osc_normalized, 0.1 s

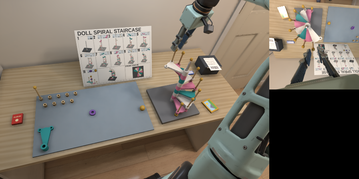R 504 -353 330, 21 3 -98, -10 100 1, 28. Base. Camera 62 152 770, 52 -37 -77, -47 -88 10

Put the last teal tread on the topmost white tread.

[-0.004, 0.079, 0.074, 0.004, 0.013, -0.052, 0.40, 0.000, 0.000, 0.000]
